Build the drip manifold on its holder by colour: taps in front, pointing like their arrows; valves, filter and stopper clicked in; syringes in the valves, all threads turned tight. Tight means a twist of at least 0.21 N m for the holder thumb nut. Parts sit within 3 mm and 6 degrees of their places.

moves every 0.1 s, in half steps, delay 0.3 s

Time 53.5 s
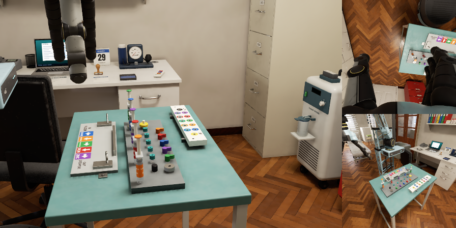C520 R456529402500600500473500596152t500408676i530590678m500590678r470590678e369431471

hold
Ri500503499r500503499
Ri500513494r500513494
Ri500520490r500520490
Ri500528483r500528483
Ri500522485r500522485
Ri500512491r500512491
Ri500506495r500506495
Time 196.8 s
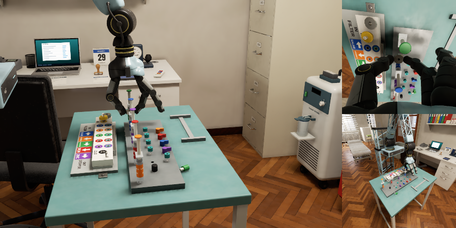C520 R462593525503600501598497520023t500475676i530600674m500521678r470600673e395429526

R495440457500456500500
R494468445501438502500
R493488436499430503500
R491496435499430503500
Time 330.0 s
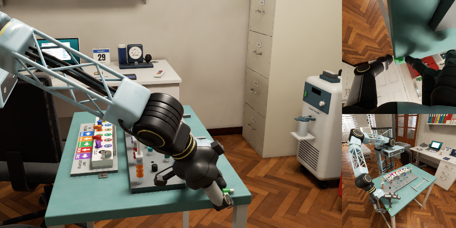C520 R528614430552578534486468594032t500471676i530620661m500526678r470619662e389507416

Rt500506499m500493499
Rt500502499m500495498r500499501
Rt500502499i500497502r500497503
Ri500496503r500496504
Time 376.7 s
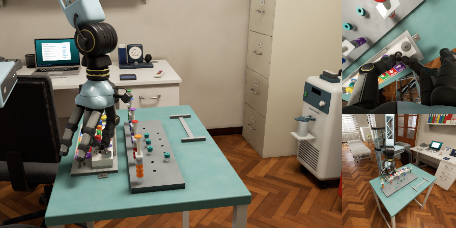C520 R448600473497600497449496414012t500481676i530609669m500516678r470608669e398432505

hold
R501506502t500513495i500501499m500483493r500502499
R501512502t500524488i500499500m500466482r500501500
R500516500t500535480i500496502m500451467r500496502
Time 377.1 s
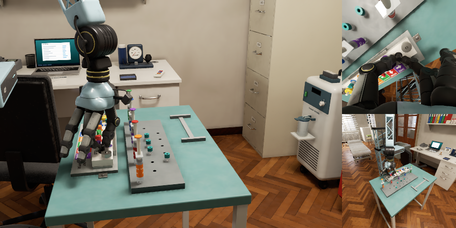C520 R448600472497600497449496414012t500481676i530609669m500516678r470608669e398432504

R500516500t500534480i500492505m500450466r500493504
R500520500i500492504r500493504
R500524500t500532482i500492504r500492504
R500528500i500494503r500493504
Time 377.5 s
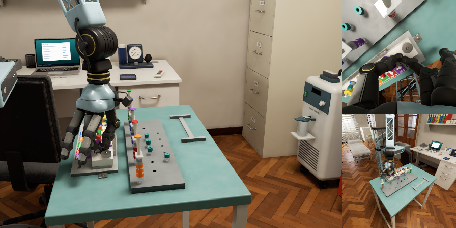C520 R448602473497600497449496414008t500484674i530606670m500516677r470606670e399433504

R500532500
R500534500i500497502r500496502
hold
R499532498
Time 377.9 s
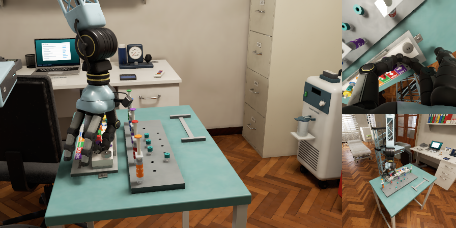C520 R448603473498600497449496414008t500485673i530597675m500516677r470597675e400434504

hold
R499528498
R499512498
R499496498t500524488m500459477
R499494498t500509496m500485494
Rt500501499m500500501
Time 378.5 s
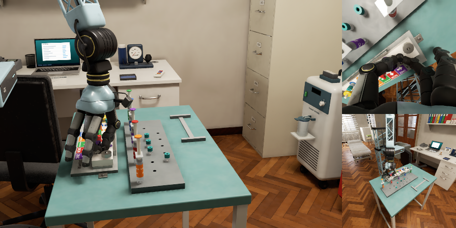C520 R448603473498600497449496414008t500486673i530595676m500517677r470595676e400434504

Rt500501499m500501500
Rt500501499
Rt500501499m500500499
Rt500499499m500502500
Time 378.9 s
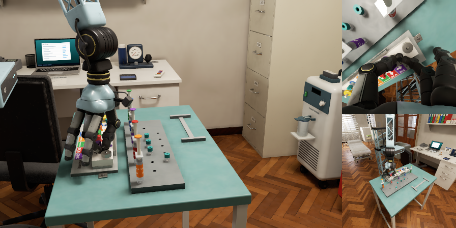C520 R448602473497600497449496414013t500482674i530595676m500518678r470595676e399433504

Rm500502499
Rt500500498
Rm500501500
R500498500m500500501
R500490500
R501478502500498500500t500501500m500499500
R511450507501488502500t500500501i500505497r500505497
R525424514501476504500t500497502i500517491m500501500r500517491
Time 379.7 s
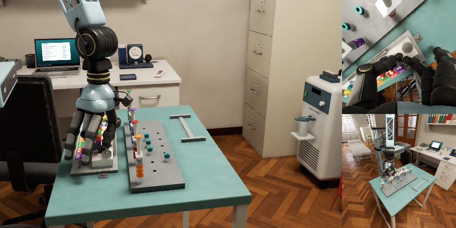C520 R448602473497600497449496414016t500481673i530595676m500521677r470595676e399433504

R544406526503458507500t500496502i500522486r500520489
R563400536502440510500t500496502i500518489m500502500r500519488
R576408542500430513500t500496502i500513490r500512491e485492512
R578424543499428513500i500509493e505502507
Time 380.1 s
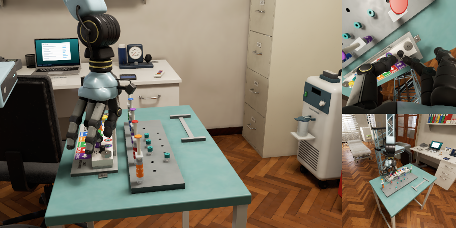C520 R450592474496600497457496410016t500481673i530601673m500520678r470601674e393429507

R578458543498428511500r500505496
R574496545498430511500i500503497r500505496
R563538538497440510500r500505496
R548566527496454508500i500501499r500504497
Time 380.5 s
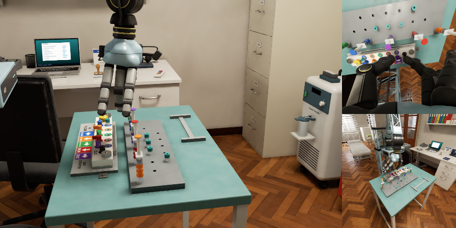C520 R464573482490599494503494400022t500477676i530621660m500522678r470618663e389427510

R527588515499474503500i500504496
R511598507500490500500
R500594500
R500580500
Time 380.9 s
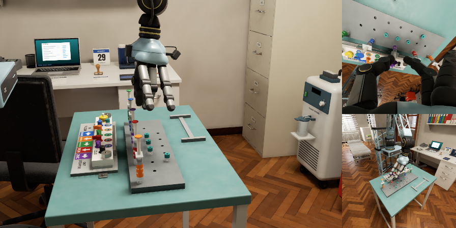C520 R478578489487598487546494411022t500476676i530621660m500522678r470623658e401433512

R500552500i500503498e527524492
R500526500e512512493
R497510499e503502497
hold
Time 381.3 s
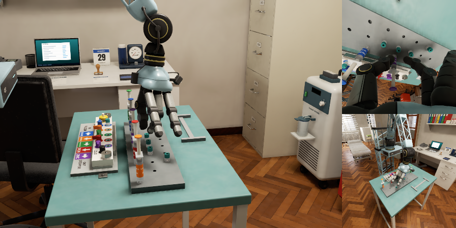C520 R479597490487598486550495414022t500476676i530622659m500522678r470624658e413442511

hold
hold
hold
R502504499
